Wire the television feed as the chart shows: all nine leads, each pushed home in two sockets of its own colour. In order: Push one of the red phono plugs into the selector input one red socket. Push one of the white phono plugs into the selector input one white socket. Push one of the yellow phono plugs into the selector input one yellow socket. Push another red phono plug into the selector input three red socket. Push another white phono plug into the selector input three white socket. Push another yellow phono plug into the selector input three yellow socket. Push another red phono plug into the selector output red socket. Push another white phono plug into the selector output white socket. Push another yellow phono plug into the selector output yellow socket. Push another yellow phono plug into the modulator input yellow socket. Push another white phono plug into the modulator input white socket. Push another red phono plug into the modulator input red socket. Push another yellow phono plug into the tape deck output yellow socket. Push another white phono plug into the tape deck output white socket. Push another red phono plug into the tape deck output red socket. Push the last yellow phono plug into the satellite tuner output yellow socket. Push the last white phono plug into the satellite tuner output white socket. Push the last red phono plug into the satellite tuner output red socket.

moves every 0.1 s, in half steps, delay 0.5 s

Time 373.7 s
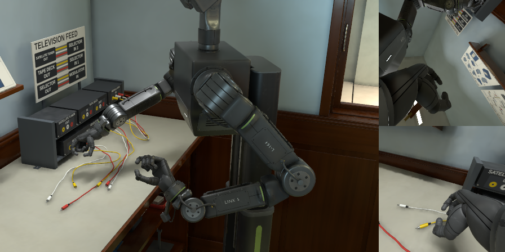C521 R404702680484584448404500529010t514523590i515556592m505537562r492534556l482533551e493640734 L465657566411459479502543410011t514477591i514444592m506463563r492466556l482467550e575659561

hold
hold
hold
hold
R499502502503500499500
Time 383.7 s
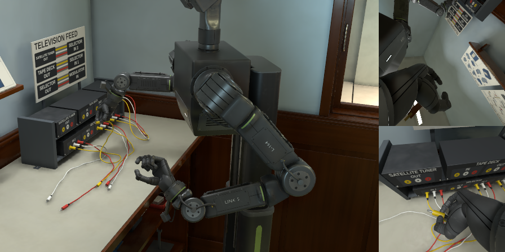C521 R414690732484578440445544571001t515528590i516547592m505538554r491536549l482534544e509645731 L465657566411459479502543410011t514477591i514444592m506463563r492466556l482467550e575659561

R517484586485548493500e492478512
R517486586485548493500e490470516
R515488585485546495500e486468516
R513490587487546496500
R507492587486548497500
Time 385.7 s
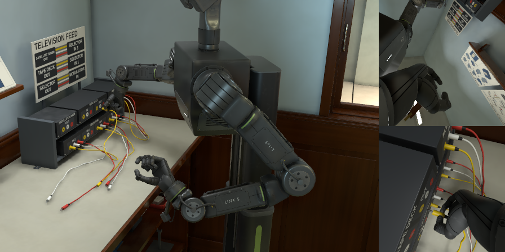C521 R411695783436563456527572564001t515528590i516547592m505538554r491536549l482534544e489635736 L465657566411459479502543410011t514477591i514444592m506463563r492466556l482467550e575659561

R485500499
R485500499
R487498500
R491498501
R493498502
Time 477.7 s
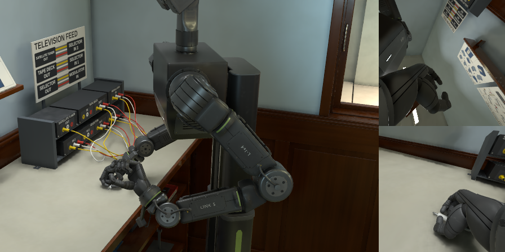C521 R432729666485585450404499527002t515528590i515548592m505537563r492534554l483533549e523657700 L449657559411459479501544410011t514477591i514444592m506463563r492466556l482467550e558660554

R504512493t501505498i501495498m500500497r500500498l500500498
R510508489m500500497r500500498l500500498
R513508481t500506498r500500498
R517508476m500500497r500500498l500500498
R515510475
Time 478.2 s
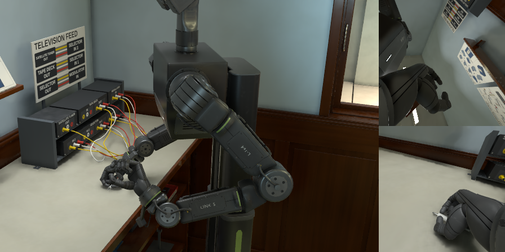C521 R432729666485585450404499527002t515527591i516546592m505537561r492534553l483533548e523657700 L449657559411459479501544410011t514477591i514444592m506463563r492466556l482467550e558660554

R513510479
R507510485m500501498r499501499l499501500
R505510491t500504498i500496498l500501500
Rt500501499i500499499m500499500r500500501
Rt500499500i500501500m500499501r501499501l500499500
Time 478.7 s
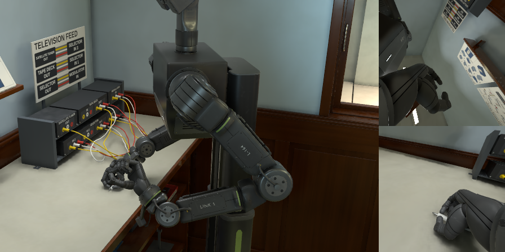C521 R433729664485585449404499527001t515527591i516546592m505537557r492534550l483533545e524657698 L449657559411459479501543410011t514477591i514444592m506463563r492466556l482467550e558660554

Rt500498500
Rt500497500i500502500
Rt500497500i500503500l500500501
Rt500494500i499508500m500500501r499500502
Rt500497500m500500504r499500504l500500502
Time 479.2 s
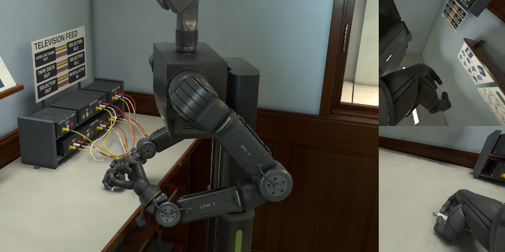C521 R434729662485585449404499527001t515527590i516546592m505537555r492534549l483534544e526657697 L449657559411459479501543410011t514477591i514444592m506463563r492466556l482467550e558660554

Rt500499500m500500505r499499505l500500505
Rt500502500m500500505r499500508l500499505
Rl499499505
R503510503m500500502r500501507l499500505
R503510509r500501506l499500505
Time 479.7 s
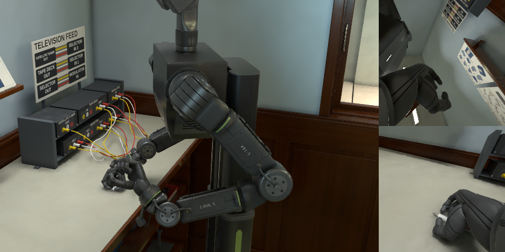C521 R434730662485585449404499527009t515522590i515552592m505536556r492534549l483534544e526657696 L449657559411459479501543410011t514477591i514444592m506463563r492466556l482467550e558660554

R504510514r500501506l500500505
R507512517r500501505
R508514515
Rt500502500i500497500r500500502l500500499
R504514506t500505500i500495500r500499500l500500498
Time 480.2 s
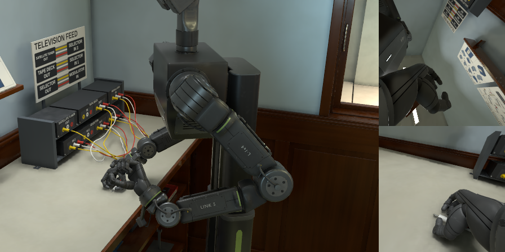C521 R434729662485585449404499527010t514523590i515555592m505536562r491534554l482533550e526657696 L449657559411459479501543410011t514477591i514444592m506463563r492466556l482467550e558660554

Rl500500497
Ri501495500
Rt500497500i501495500r500500501
Ri501495500
Ri501495500
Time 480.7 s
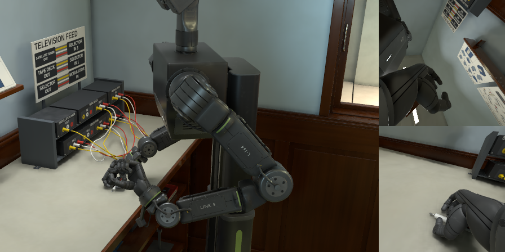C521 R435729665485585450404499527008t514524590i515554592m505536562r492534556l483533552e526656698 L449657559411459479501544410011t514477591i514444592m506463563r492466556l482467550e558660554

Rt500499500
Rt500503499i500498498m500500499
Rt500506498i500496497m500500497r500501499l500500498
Rr500501498
Rm500500497
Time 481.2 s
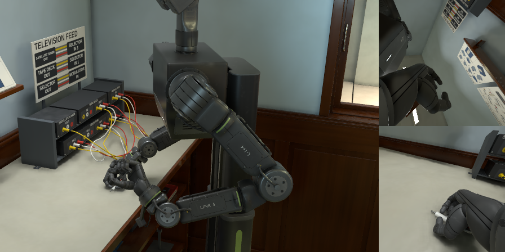C521 R435729665485585449404499527004t515525591i516547592m505536562r492533553l483533549e526656699 L449657559411459479501544410011t514477591i514444592m506463563r492466556l482467550e558660554

Rm500500497r500500498l500500498
Rr500501498
Rm500500497l500500498
hold
hold
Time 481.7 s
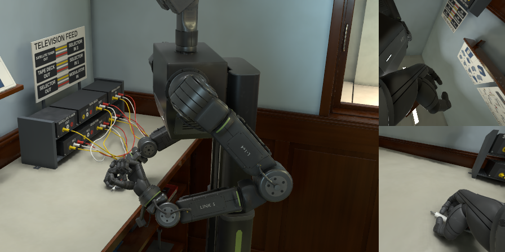C521 R435730665485585449404500527002t515526591i516545591m505536560r492535551l483533547e525656699 L449657559411459479501543410011t514477591i514444592m506463563r492466556l482467550e558660554

Rm500501498r499500499l500501499
hold
R499498502
R496484505
R484468516498504499500
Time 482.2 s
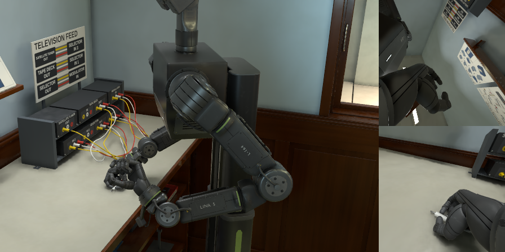C521 R435730665485584448404500527002t515526590i516545591m506536556r492536549l483533545e525656699 L449657559411459479501543410011t514477591i514444592m506463563r492466556l482467550e558660554

R469456530498506499500
R454454543497508501500t500502499i501497499m500500501r500500501
R444458553497510501500m500500502r500499502l500500501
R435466560499512502500
R429476560500512500500m500500502
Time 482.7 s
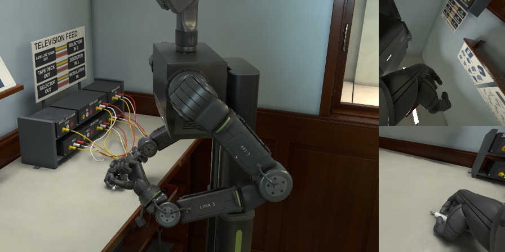C521 R435729665486584448404500527002t515526590i516545592m506537554r491536548l482534544e525655700 L449657559411459479501543410011t514477591i514444592m506463563r492466556l482467550e558660554

R432496547500512500500
R442524521500512500500
R458546499500510500500
R473556485500508500500
R487552483i500497498r500500501l501500501
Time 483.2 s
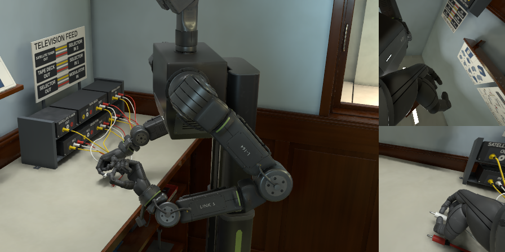C521 R425720675482583448406500533002t515526590i516545592m506537556r491535550l482534545e522653705 L449657559411459479501543410011t514477591i514444592m506463563r492466556l482467550e558660554

R494542487t500503499
R498528493t500501500i500498499r500501500l501500500
Rt500500499i501500500r500500499l500500499
Rt499499500i500501500
Rt499498500i500502500
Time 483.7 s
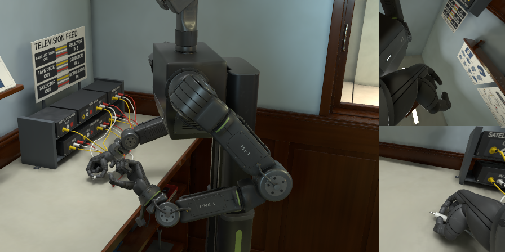C521 R415727678478583449408501540002t515526590i516545592m505537557r491535550l482534545e514660704 L449657559411459479501543410011t514477591i514444592m506463563r492466556l482467550e558660554

Rt499497501i500503501
Rt499496501i500504501
Rt499493502i499512501m500500502r500500502l500500502
Rt498493502i498513501m500499504r500499505
Rt498493502i498512501r500499505l500499502
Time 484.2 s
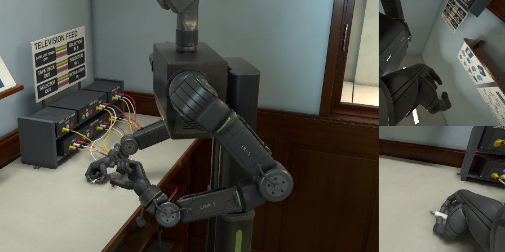C521 R415731677478583449408500540003t515526590i516545591m506537557r491535550l482534545e512663701 L449657559411459479501543410011t514477591i514444592m506463563r492466556l482467550e558660554

Rt497494502i497508501m500500503r500499506l500500503
R500500500t498501501i498502501m500500502r500500503l501499504
R501488503t499501500i500497500r500500501l501500502
R503474509t499504499i501494499m500500498r500500497l501500499
R508458520
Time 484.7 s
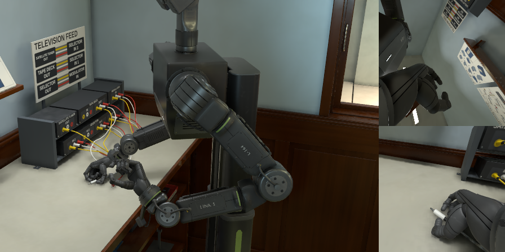C521 R414731677478583449409500540012t515521590i516555591m506537559r492534552l482534546e512663701 L449657559411459479501543410011t514477591i514444592m506463563r492466556l482467550e558660554

R513454530t500503499i500496499m500500497l500500498
R516458535t500500501i499502501m500500503r500500502l500500502
R516468535t500499501i500501501m500500503r500501502
R513478530t500500501i499503501r500500501l500500501
R508486522r500500501l500500501
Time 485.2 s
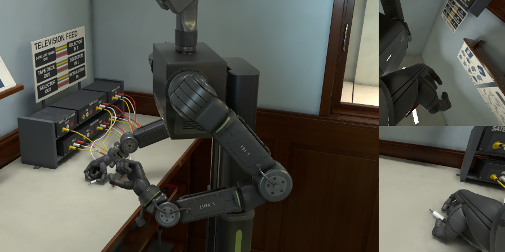C521 R415728678478583449408501540011t514522590i515554591m506537561r492533555l482533549e513662701 L449657559411459479501543410011t514477591i514444592m506463563r492466556l482467550e558660554

hold
hold
R500498500
R500500500
hold
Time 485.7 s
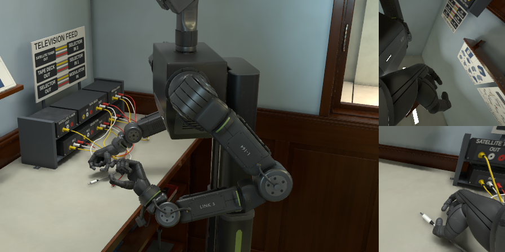C521 R418721685478583449408501540010t514523590i515555591m506537562r492534555l482533549e516655708 L449657559411459479501543410011t514477591i514444592m506463563r492466556l482467550e558660554

R501498498500502500500
R503482497500512500500
R510468495502524501500
R517472493502536501500
R523486493502540501500
R519506494503536499500
R515520494503530499500
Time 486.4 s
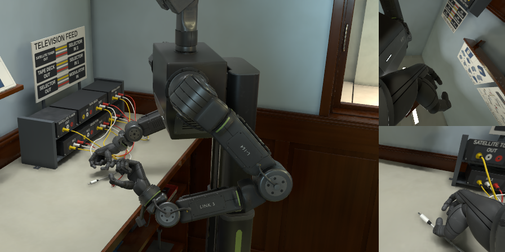C521 R418720686478583449409501540010t514524591i514556591m506537562r492533556l482533550e516653709 L449657559411459479501543410011t514477591i514444592m506463563r492466556l482467550e558660554

R506522496
R503514499500510500500
hold
hold
hold
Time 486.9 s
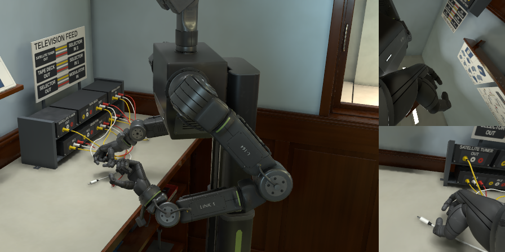C521 R421716685467584456419500559010t514524591i514556591m506537562r492533556l482533550e526661690 L449657559411459479501543410011t514477591i514444592m506463563r492466556l482467550e558660554

hold
R486508485e489506502
R475518473e477516499
R467528461e468524495
R465536461e465526492
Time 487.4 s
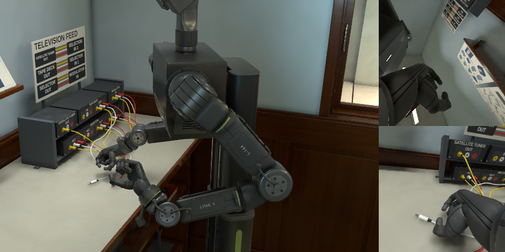C521 R422719685464584459425500566010t514524591i514556591m506537562r492533556l482533550e527664682 L449657559411459479501543410011t514477591i514444592m506463563r492466556l482467550e558660554

R473540468e469522498
R484542480e475514504
R492538491e484508505
R497530495500502500500e489506501
hold
R501508498
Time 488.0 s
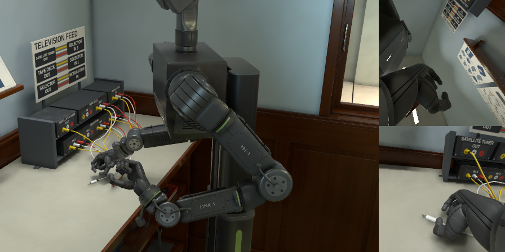C521 R417723680464584459425500566010t514524591i514556591m506537562r492533556l482533550e523667681 L449657559411459479501543410011t514477591i514444592m506463563r492466556l482467550e558660554

hold
Rt500499500
Rt500502500i500497500
Rt500504500i500495500
hold
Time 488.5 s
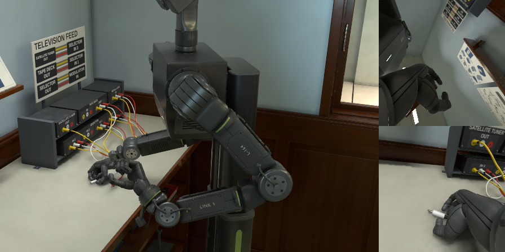C521 R415730678464584459425500566010t514524590i514556591m506537562r492533556l482533550e519669681 L449657559411459479501543410011t514477591i514444592m506463563r492466556l482467550e558660554

Ri501495500
Ri501495500
Rt500502500
Rt500497500i500499500
Rt500501499i500497499r500500499l500500499
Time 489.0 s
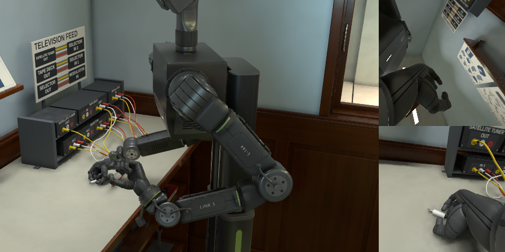C521 R415730678464584459425500566007t515525590i515554591m506537562r492533556l482533550e519669681 L449657559411459479501543410011t514477591i514444592m506463563r492466556l482467550e558660554

Rt500503499i501495498m500500497r500500497l500500498
Rt500504499l501500498
Rt500504499l501500498
Rm500500497r500500498l501500498
R498502499t500503499i500497499r500500498l500500498
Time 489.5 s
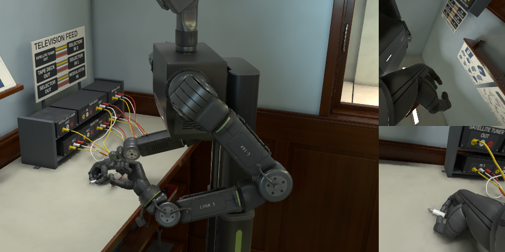C521 R415730678464584459425500566002t515527590i516549592m506537562r492533556l482533550e519669681 L449657559411459479501543410011t514477591i514444592m506463563r492466556l482467550e558660554

Ri500498499m500500497r500500498
Rm500500499r500501498l500501499
R498498499i500497499r500501499
R498490499
R498482499r500501499
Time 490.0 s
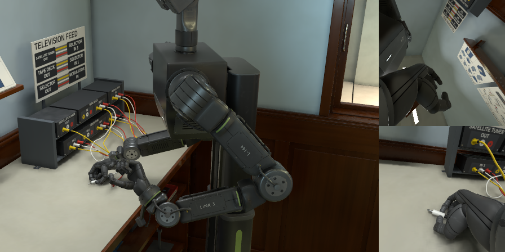C521 R415730678464584459425500566001t515527590i516547591m506537559r492533553l483533548e519669681 L449657559411459479501543410011t514477591i514444592m506463563r492466556l482467550e558660554

R500476500
R500468500r500501500e505488523
R499456502e507484530
R498440506497506495500e506482534
R497426509493518489500e502486530
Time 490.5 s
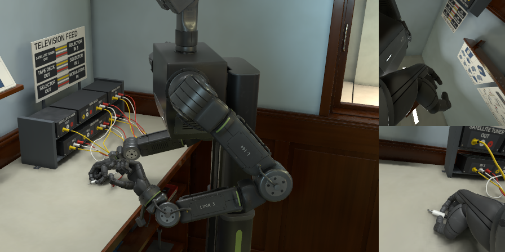C521 R415730678464584459425500566002t515528590i516547592m506537557r492534551l482534546e519669681 L449657559411459479501543410011t514477591i514444592m506463563r492466556l482467550e558660554

R495418515489530484500e496494518
R493418521483536482500
R490420530481540481500
R490426537479540480500t500504499i501496498
R489430545479542482500m500500499r500500499l500500499
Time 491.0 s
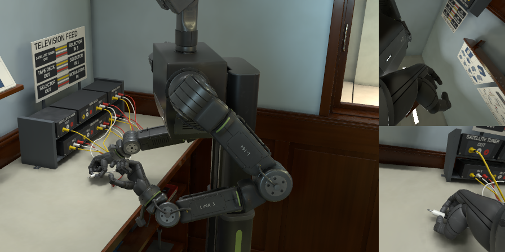C521 R415723678464584459426501567002t515528590i515547592m506537557r492535551l482534546e521667685 L449657559411459479501543410011t514477591i514444592m506463563r492466556l482467550e558660554

R487434551479542482500t500505499i501495498
R485440556478542484500m500500498r499500498e451512528
R483446562475540485500t501505498l500500499e450488567
R483452568475540487500r500501499e454450617
R482456572475540487500e459422640
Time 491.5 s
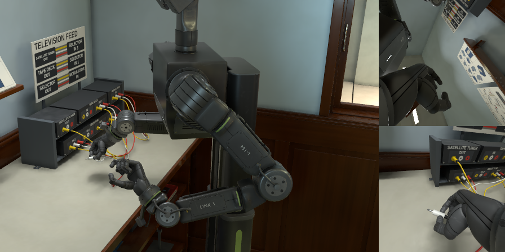C521 R414706683464584458445517582001t515528590i515547592m506537557r492535551l482534546e518667687 L449657559411459479501543410011t514477591i514444592m506463563r492466556l482467550e558659554

R481460574476542490500e462412631
R479462573473542491500e465420604
R478464571473542493500e467430580
R474468569472540495500e467436565
R469474568474540495500e466438556
